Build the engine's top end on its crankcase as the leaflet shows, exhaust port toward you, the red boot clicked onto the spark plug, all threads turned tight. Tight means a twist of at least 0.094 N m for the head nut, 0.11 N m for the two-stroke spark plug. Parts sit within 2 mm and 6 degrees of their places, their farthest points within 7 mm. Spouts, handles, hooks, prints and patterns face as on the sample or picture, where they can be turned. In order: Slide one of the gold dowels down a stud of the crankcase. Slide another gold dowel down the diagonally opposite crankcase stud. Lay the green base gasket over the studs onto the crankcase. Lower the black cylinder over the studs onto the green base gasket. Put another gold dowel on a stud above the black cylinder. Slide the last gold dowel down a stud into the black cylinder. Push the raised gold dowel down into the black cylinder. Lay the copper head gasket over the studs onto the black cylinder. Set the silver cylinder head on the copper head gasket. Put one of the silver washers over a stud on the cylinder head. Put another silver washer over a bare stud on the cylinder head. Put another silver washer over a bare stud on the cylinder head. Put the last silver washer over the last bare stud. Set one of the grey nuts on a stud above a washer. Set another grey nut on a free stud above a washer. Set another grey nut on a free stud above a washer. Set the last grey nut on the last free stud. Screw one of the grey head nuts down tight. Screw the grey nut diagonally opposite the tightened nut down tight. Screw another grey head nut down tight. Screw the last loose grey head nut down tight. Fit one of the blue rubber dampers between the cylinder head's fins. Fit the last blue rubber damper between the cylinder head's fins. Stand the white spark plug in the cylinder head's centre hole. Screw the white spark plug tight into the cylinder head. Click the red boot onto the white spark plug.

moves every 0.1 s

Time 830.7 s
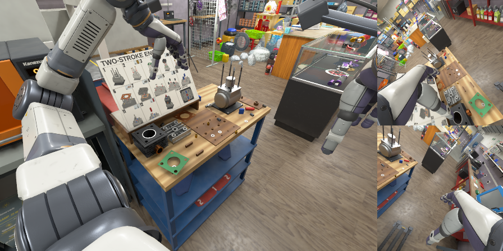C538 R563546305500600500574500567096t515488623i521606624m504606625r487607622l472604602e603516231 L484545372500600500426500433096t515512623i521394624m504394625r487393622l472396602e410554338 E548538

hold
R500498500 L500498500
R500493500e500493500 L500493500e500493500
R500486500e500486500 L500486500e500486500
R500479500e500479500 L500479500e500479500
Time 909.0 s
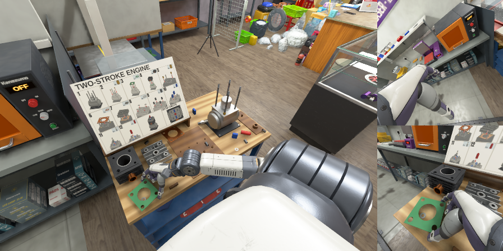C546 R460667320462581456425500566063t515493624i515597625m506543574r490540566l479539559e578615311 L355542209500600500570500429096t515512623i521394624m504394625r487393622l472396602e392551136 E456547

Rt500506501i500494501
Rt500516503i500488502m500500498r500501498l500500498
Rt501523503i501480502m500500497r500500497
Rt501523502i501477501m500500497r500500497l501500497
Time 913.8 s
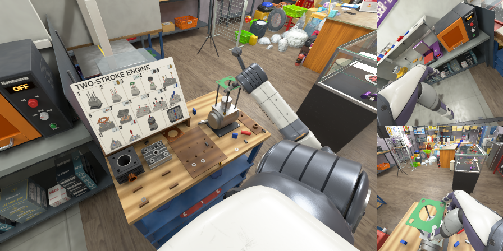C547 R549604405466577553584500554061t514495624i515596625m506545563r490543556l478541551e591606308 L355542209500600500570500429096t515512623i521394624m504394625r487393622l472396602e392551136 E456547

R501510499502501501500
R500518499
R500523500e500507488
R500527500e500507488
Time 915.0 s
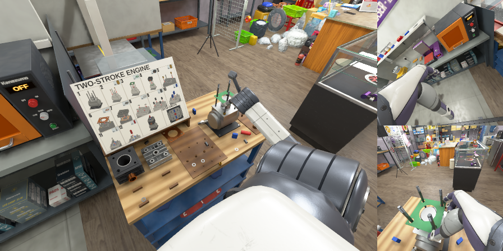C547 R549625405465576555584500554061t514495624i515596625m506545563r490543556l478541551e590612299 L355542209500600500570500429096t515512623i521394624m504394625r487393622l472396602e392551136 E456547

hold
hold
R500501500501500501500
R500504500
R500506499
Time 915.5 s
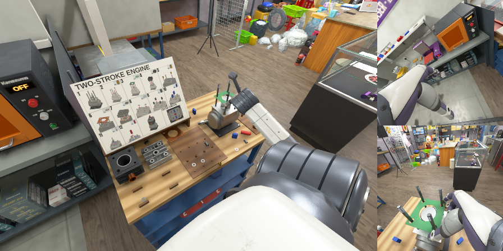C547 R549625405465575555584500554061t514495624i515596625m506545563r490543556l478541551e589613299 L355542209500600500570500429096t515512623i521394624m504394625r487393622l472396602e392551136 E456547

R500507499501500500500
R500507500
R500509500
R500511500
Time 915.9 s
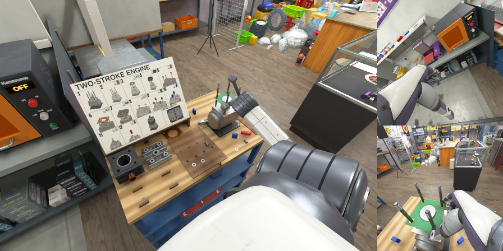C546 R549628405465575556584500554061t514495624i515596625m506545563r490543556l478541551e589614297 L355542209500600500570500429096t515512623i521394624m504394625r487393622l472396602e392551136 E456547

R500515500e499502496
R500517500e499502496
R500517500
R500514500
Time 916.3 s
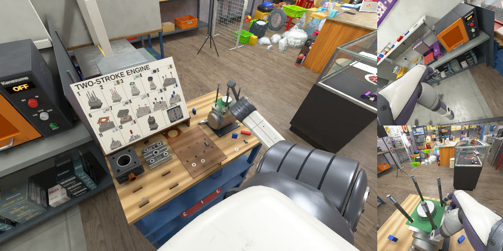C546 R549633405465575556584500554061t514495624i515596625m506545563r490543556l478541551e588615295 L355542209500600500570500429096t515512623i521394624m504394625r487393622l472396602e392551136 E456547

R500510500
R500506500
hold
hold
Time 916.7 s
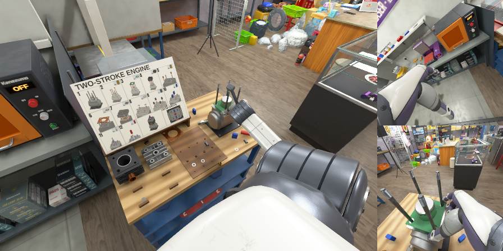C546 R549637405465575556584500554061t514495624i515596625m506545563r490543556l478541551e588616295 L355542209500600500570500429096t515512623i521394624m504394625r487393622l472396602e392551136 E456547

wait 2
R500500500498500499500
R500501500497500499500
R499502500495500498500
R499503500494501497500
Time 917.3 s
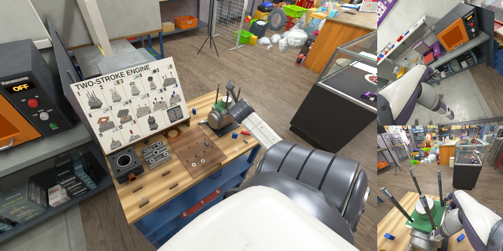C546 R549637405465577554584500554061t514495624i515596625m506545563r490543556l478541551e588615296 L355542209500600500570500429096t515512623i521394624m504394625r487393622l472396602e392551136 E456547

R499502501495500496500
R500502501496500497500
hold
hold
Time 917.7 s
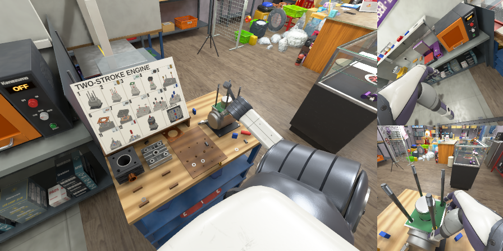C547 R549638405469581549585500553061t514495624i515596625m506545563r490543556l478541551e587614299 L355542209500600500570500429096t515512623i521394624m504394625r487393622l472396602e392551136 E456547

hold
hold
Rt501517502i501484502
Rt500506501i500495501
Rt500499500i500501500
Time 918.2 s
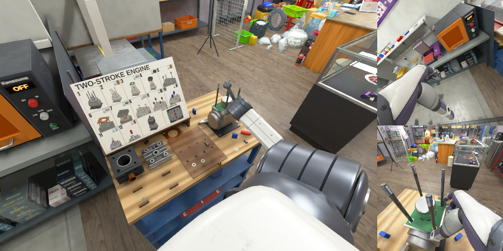C546 R549638405469582549585500553061t515495624i515597625m506545563r490543556l478541551e587614299 L355542209500600500570500429096t515512623i521394624m504394625r487393622l472396602e392551136 E456547

Rt500497500i500503500
Rt500496499i500504500
R500500500t500495499i500508498m500499505r500498504l500499502
Ri500506498m500499506l500498505
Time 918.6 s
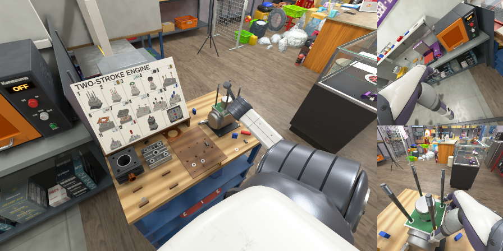C547 R549638405469582549585500553069t515490623i515603624m506545564r490542557l478541552e587614299 L355542209500600500570500429096t515512623i521394624m504394625r487393622l472396602e392551136 E456547

Ri500502499m500500506r500498507l500499504
Rm500500506r500500504
Rm500500505r500500504l501500502
Rm500499504r500500502
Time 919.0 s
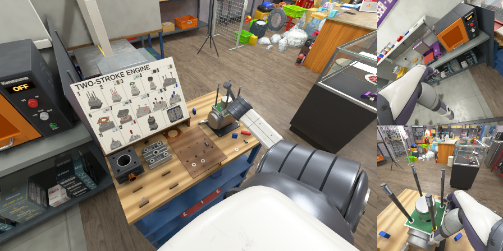C546 R549638405469582549585500553070t514488623i515602625m506544571r490541563l478540556e587614299 L355542209500600500570500429096t515512623i521394624m504394625r487393622l472396602e392551136 E456547

Rr500500502l500500502
Rt501500500m500500501r500500502l500500502
hold
Rr500499501
hold
Rl501499501
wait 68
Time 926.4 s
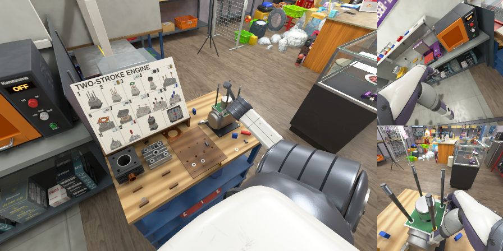C546 R549638405469582549585500553071t515488623i515603624m506544574r490540566l479539560e587614299 L355542209500600500570500429096t515512623i521394624m504394625r487393622l472396602e392551136 E456547

hold
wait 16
R501497498
R503494495
R505491492e508495495
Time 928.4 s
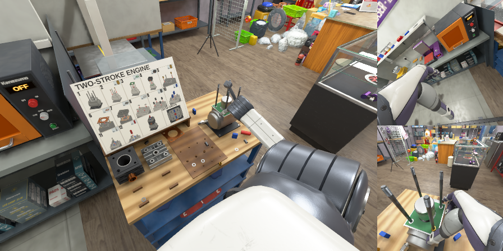C547 R550637404469582549585500553071t515488623i515604624m506544574r490540566l479539560e588614298 L355542209500600500570500429096t515512623i521394624m504394625r487393622l472396602e392551136 E456547

R507489490
R506489491
R504493494
R501497497
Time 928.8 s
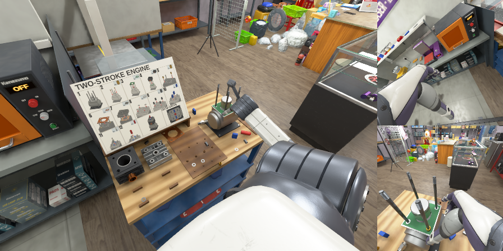C546 R552633401469581549585500553071t515488623i515604624m506544574r490540566l479539560e591613296 L355542209500600500570500429096t515512623i521394624m504394625r487393622l472396602e392551136 E456547

R500499499
hold
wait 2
Ri501502499m500500501
Ri502502499m499501513r500499506l500500502
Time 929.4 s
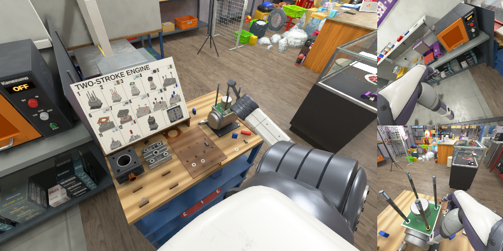C546 R552633401469582549585500553071t515488623i515603625m506543575r490540566l479539560e591613296 L355542209500600500570500429096t515512623i521394624m504394625r487393622l472396602e392551136 E456547

Ri504502500m498517537r499503529l501496514
Ri505504499m498540546r497531551l498512539
Rm499554533r497563546l493545545
Rm500541513r498562523l492566525
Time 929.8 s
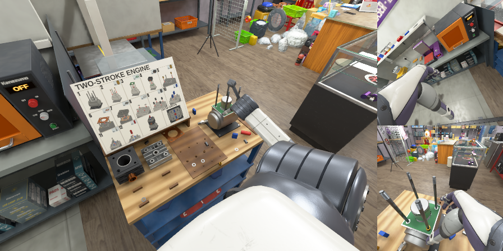C546 R552633401469581549585500553094t515488623i520604625m504589625r487583623l475565608e591613296 L355542209500600500570500429096t515512623i521394624m504394625r487393622l472396602e392551136 E456547

Rm500524501r501530504l493551503
Rm500512500r501513498l500522494
Rl501507496
Rl501504498
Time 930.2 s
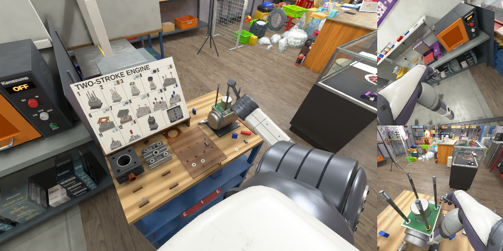C546 R552633401469581549585500553096t515487623i521604625m504606625r488606622l473601604e591613296 L355542209500600500570500429096t515512623i521394624m504394625r487393622l472396602e392551136 E456547

hold
hold
hold
hold
R497500495499500500500t500517501i500489500m500488500r500488500l500492504
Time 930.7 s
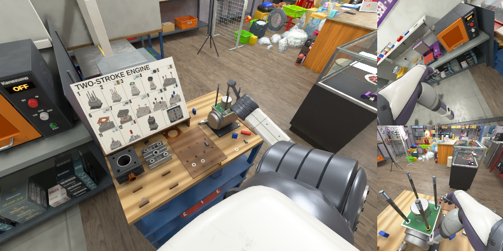C546 R552633401469582549585500553096t515488623i521604625m504606625r488606622l472604602e591613296 L355542209500600500570500429096t515512623i521394624m504394625r487393622l472396602e392551136 E456547

R494500490498500500500
R487499481497500500500t500515501i500488500m500488500r500489500
R479499474495500500500t499513500i500489500m500488500r500489500l500494503e497503498
R467498468493500500500t499512500i500487500m500488500r500488500l500486503e493504505
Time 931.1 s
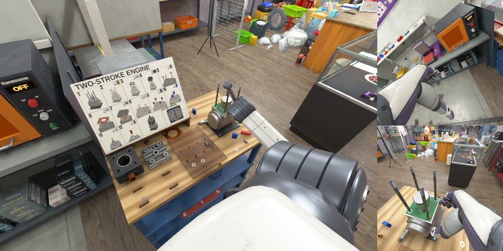C546 R546633393469584545585503553063t515510624i521586626m504588625r488589622l472594607e590614295 L355542209500600500570500429096t515512623i521394624m504394625r487393622l472396602e392551136 E456547

R458499466491500500500t500506500i500489500m500488500r500489500l501488503e488506512
R451499468490499500500t500503500i500495500m500495500r500495500e480509520
R446501472489498500500t500502500i500497500m500495500r499495500l500496500e473510525
R444502476489498500500t500502500m499500500l500496500e466511529
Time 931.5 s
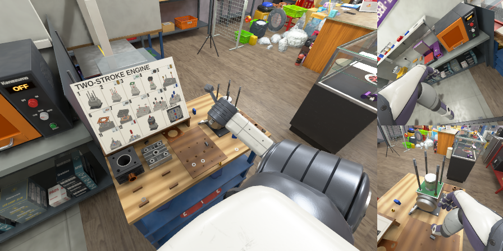C546 R527633380469589534584509553049t515515624i521578625m504579625r487580622l473582610e583617301 L355542209500600500570500429096t515512623i521394624m504394625r487393622l472396602e392551136 E456547

R443503478489498500500t501509499i500495499m500498499r500497500
R445504480490497500500t500503500i500498500m500499500
R445503482491497500500t500499500i501501500m500498500e467500532
R448503483491497501500e489469555
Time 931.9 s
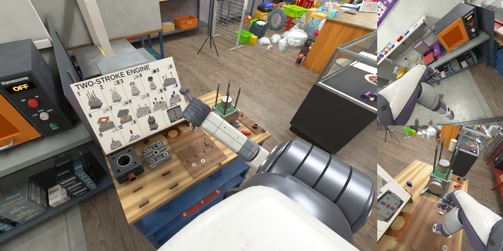C546 R506634372468592521583516554044t515518624i521576625m504578625r488578622l473580609e569621311 L355542209500600500570500429096t515512623i521394624m504394625r487393622l472396602e392551136 E456547

R453503484491498500500e499450567
R458506484490498500500e492450561
R454506483490498500500e474462549
R448505481489498500500e461472540
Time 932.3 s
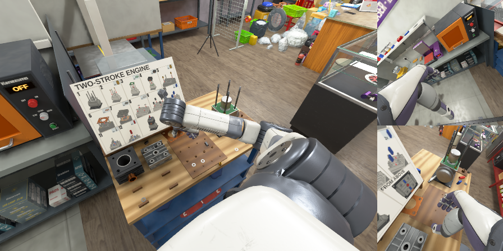C547 R490636366468594511581521554046t515516624i521577625m504578625r488578622l473580609e564604334 L355542209500600500570500429096t515512623i521394624m504394625r487393622l472396602e392551136 E456547

R443504480489498500500e452480532
R441505480489497501500e448488522
R442505480489497501500e446494514
R443505480489497501500e445498507
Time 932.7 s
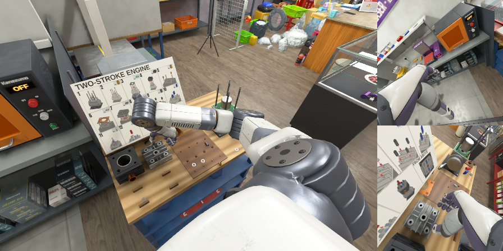C547 R466638357468595495580529553046t515516624i521577625m504577625r488578622l473580609e544599343 L355542209500600500570500429096t515512623i521394624m504394625r487393622l472396602e392551136 E456547

R444505480490498500500e445501501
R446505481490498500500e449497500
R453505483492498500500e456493500
R462506487493498501500e465495498
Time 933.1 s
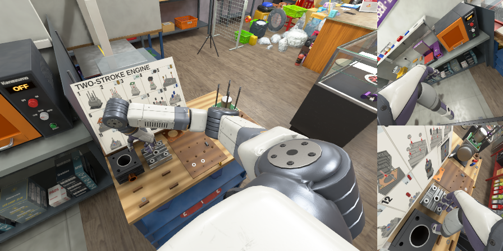C546 R447640349469594483579535551046t515516624i521577625m504577625r488578622l473580609e524597344 L355542209500600500570500429096t515512623i521394624m504394625r487393622l472396602e392551136 E456547

R475511491e478501495
R486516495497499501500
R495516498
R498513499
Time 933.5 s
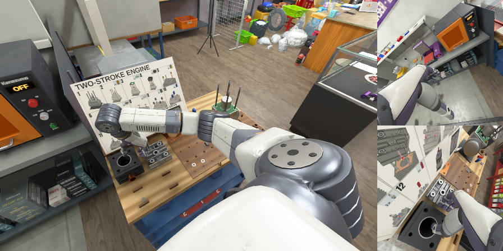C546 R441645347468593479578538551046t515516624i521577625m504577625r488578622l473580609e518598342 L355542209500600500570500429096t515512623i521394624m504394625r487393622l472396602e392551136 E456547

R500507500
hold
hold
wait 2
R500505500
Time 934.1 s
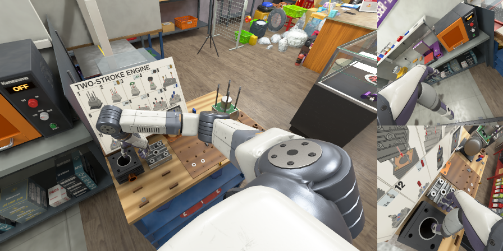C546 R441647347468593479578538551046t515516624i521577625m504577625r488578622l473580609e518599341 L355542209500600500570500429096t515512623i521394624m504394625r487393622l472396602e392551136 E456547

R500510500
R501515500500500499500
R501516500
R500515500
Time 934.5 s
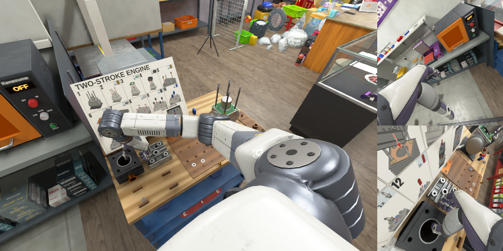C546 R441652347469593479578537550046t515516624i521577625m504577625r488578622l473580609e518601340 L355542209500600500570500429096t515512623i521394624m504394625r487393622l472396602e392551136 E456547

R499511500
R500506500
hold
hold
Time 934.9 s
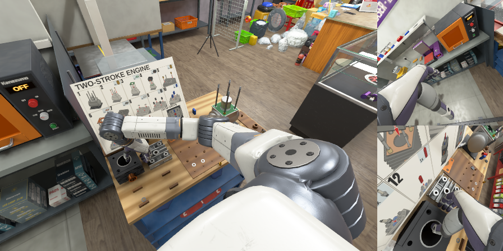C546 R441655347469593479578537551046t515516624i521577625m504577625r488578622l473580609e518602340 L355542209500600500570500429096t515512623i521394624m504394625r487393622l472396602e392551136 E456547

R500500500
hold
Rt500511500i500489500m500489500r500488500l500490500
Rt500512500
Rt500511500i500488500m500488500r500487500l500490500
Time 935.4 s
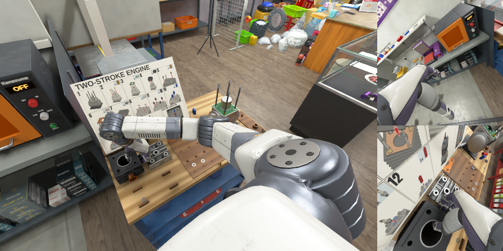C546 R441655347469593480578537551031t515523624i521569625m504569625r488569622l472572610e518602340 L355542209500600500570500429096t515512623i521394624m504394625r487393622l472396602e392551136 E456547

Rt500503499i499499500m500501500r500497500l500496500
Rt503527491i499488496m500496497r500497499
Rt506547476i499477491m501490495r500501499
Rt508554467i499471487m501485494r500495498
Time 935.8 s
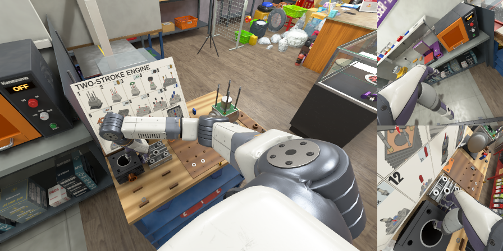C546 R441655347469593480578537551026t515527624i522568625m504569624r487568622l472568610e518602340 L355542209500600500570500429096t515512623i521394624m504394625r487393622l472396602e392551136 E456547

Rt508551468r501490497
Rt508553467i498467486m500482494r501490497l500496500
Rm500481493
Rt507552468i498468486
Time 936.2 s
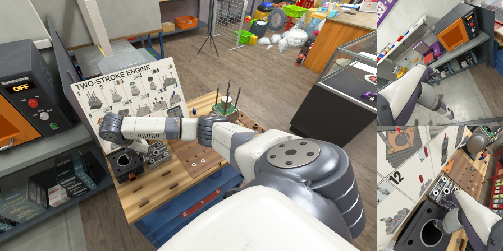C546 R441655347470593480578536551025t515528624i522568625m503569625r488567622l472565610e518602340 L355542209500600500570500429096t515512623i521394624m504394625r487393622l472396602e392551136 E456547

Rt507550470i498469487m501482493r500491497
Rt506548473i498471488m501483494r500492498
Rt506546475i498472489m501484494
Rt505545476
R500499501t505544477i497473489m501485494
R500495501499501502500t505543478i495474490
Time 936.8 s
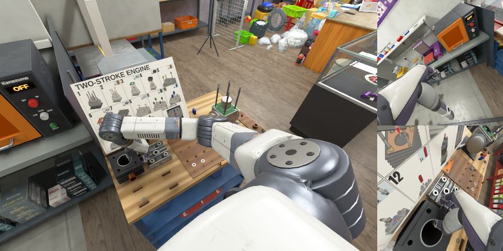C546 R441655347470593480578536551026t516527624i523568625m504568625r487567622l472564610e518602340 L355542209500600500570500429096t515512623i521394624m504394625r487393622l472396602e392551137 E456547

R501488501t505542479m501486495
R505477501t505542479
R511466503499500502500
R524458507e524483516
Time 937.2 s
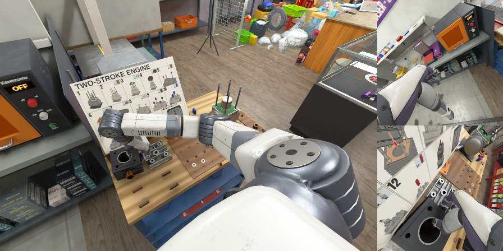C547 R443649347470593480579536550025t518528624i518569625m504568625r487564621l472564610e520600340 L355542209500600500570500429096t515512623i521394624m504394625r487393622l472396602e393551136 E456547

R538453513t501541479i502472489e538471524
R546454520499500502500e548459528
R548458525t500540480e551452526
R549463528e552458518
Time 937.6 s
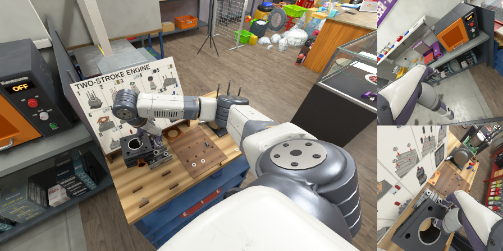C547 R458634354470593480579536551025t518528624i519569625m504568625r487563621l472564610e534587350 L355542209500600500570500429096t515512623i521394624m504394625r487393622l472396602e392551136 E456547

R548464529e550466510
R547464530e550474503
R547464531t499540481r501497499e547474500
R548465531499500502500e545475497
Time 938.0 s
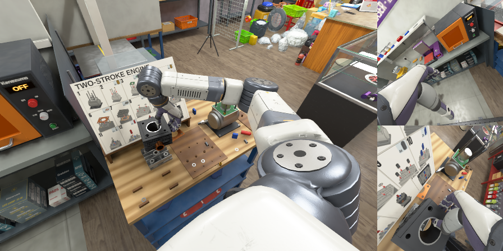C547 R476623366470593480578536551025t517528624i519569625m504568625r487563621l472564610e552576352 L355542209500600500570500429096t515512623i521394624m504394625r487393622l472396602e392551136 E456547

R548465530e543474495
R547465530i501473490e542476492
R547465530t500540481e537477491
R547466530t500539481e536478489
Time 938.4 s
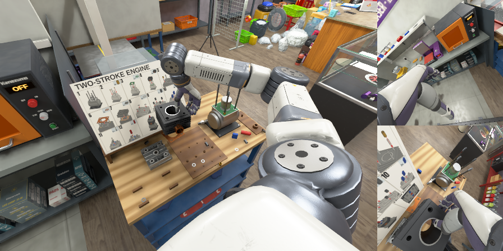C547 R494611377470593479578536550026t515528624i519569625m504568625r488564621l472564610e566568350 L355542209500600500570500429096t515512623i521394624m504394625r487393622l472396602e392551136 E456547

R547465530e531480489
R547465530e529481488
R548465530e526482488
R548466530500500502500
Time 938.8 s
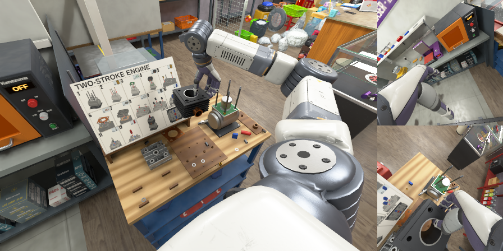C547 R512600390470593479578536550026t515528624i519569625m504568625r488565621l472564610e577561346 L355542209500600500570500429096t515512623i521394624m504394625r487393622l472396602e392551136 E456547

R547466530
R547467531
R548469530
R549473531
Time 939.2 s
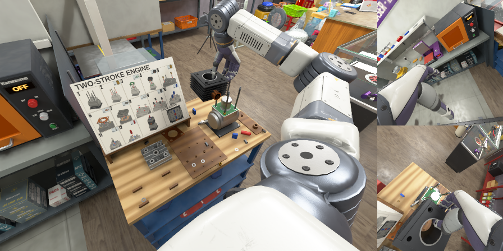C547 R529589402470593480578537551026t515528624i519569625m504568625r488565621l472564610e582556343 L355542209500600500570500429096t515512623i521394624m504394625r487393622l472396602e392551136 E456547

R550477530
R546482528
R541487525
R531494519t500539482r500496499
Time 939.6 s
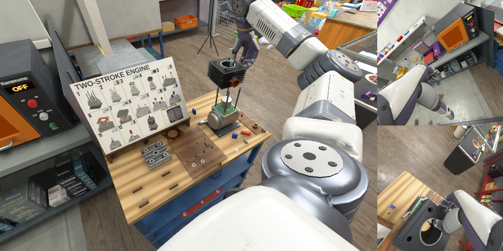C547 R547584414469593479578537551026t515528624i519569625m504568625r488565621l472564610e583555342 L355542209500600500570500429096t515512623i521394624m504394625r487393622l472396602e392551136 E456547

R521500513
R511505506500501501500
R504506501
hold
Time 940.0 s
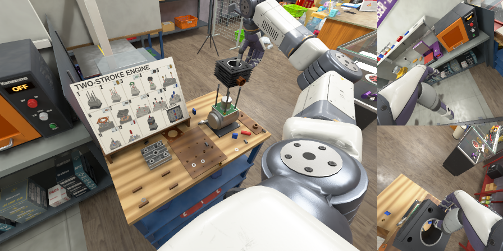C547 R553587418470593480579536550026t514528624i519569625m504568625r487565621l472564610e583555342 L355542209500600500570500429096t515512623i521394624m504394625r487393622l472396602e392551136 E456547

R499497498
Rt500538482i502474490m500487495
hold
R500494498499500503500
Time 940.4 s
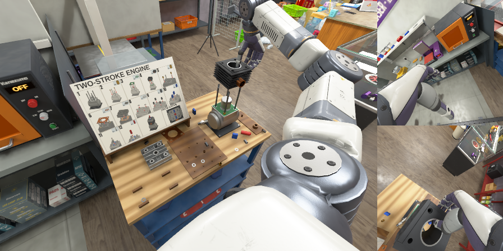C547 R553587418470593480579536550026t513527624i522568625m504568625r487566621l472564610e583555342 L355542209500600500570500429096t515512623i521394624m504394625r487393622l472396602e392551136 E456547

Ri499477492r500495499
hold
hold
hold
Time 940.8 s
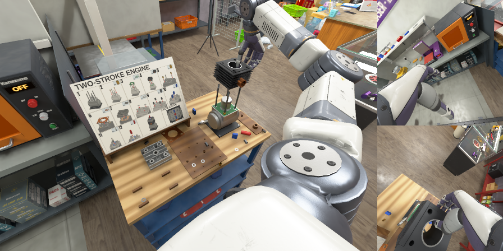C547 R553587418469593480578537550025t512527624i524567625m504568625r487567622l472564610e583555342 L355542209500600500570500429096t515512623i521394624m504394625r487393622l472396602e392551136 E456547

Rt503538483i497479493
R500494496
R500493495
R500493495
